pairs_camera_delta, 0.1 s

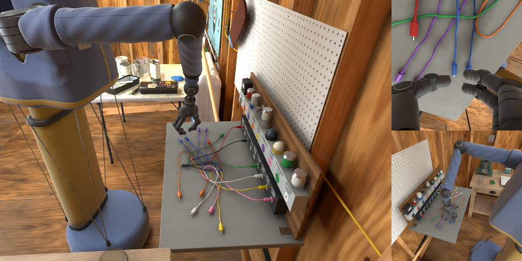R -52 6 1419, -11 82 56, -86 20 -47, 21, tips 0 -23 159, 15 21 161, -15 21 160. Base. Camera 837, 1 -84 -54

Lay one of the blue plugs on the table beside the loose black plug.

position x=+5 y=+25 z=+9 rotation rx=-2.0 ry=-2.0 rz=+2.1 grip=-1 thumb thumb_x=+0 thumb_y=+1 thumb_z=+0 index index_x=+0 index_y=+0 index_z=+0 middle middle_x=+0 middle_y=-1 middle_z=+0
